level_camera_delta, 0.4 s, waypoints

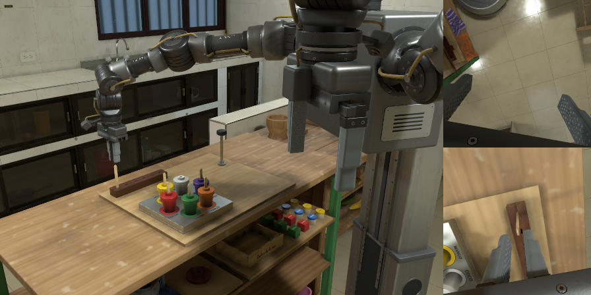R -368 523 1314, 0 100 0, -73 0 68, 17. L 116 186 462, 0 100 0, 27 0 -96, 110. Base. Camera 677, 0 35 94, 100 0 0

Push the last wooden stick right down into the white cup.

R500538501501501499500 L499500500 B500500500
